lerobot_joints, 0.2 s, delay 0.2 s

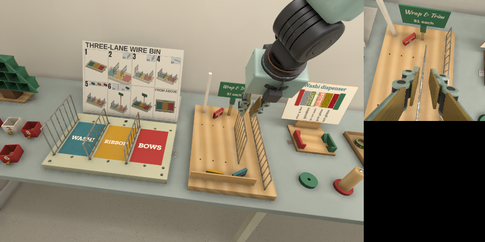R joints -3 24 134 -79 17 121, 655 -70 173, 31 -28 -91, -67 -74 -1, 22. Torso joints 143. Camera 373 438 603, 57 -46 -68, -59 -80 6
{"j1.pos": -2.8, "j2.pos": 23.7, "j3.pos": 134.5, "j4.pos": -78.8, "j5.pos": 17.5, "j6.pos": 120.6, "grip.pos": 12, "t1.pos": 142.8}

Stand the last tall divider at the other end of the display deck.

{"j1.pos": -2.9, "j2.pos": 24.3, "j3.pos": 134.5, "j4.pos": -80.0, "j5.pos": 17.7, "j6.pos": 121.9, "grip.pos": 12, "t1.pos": 142.9}
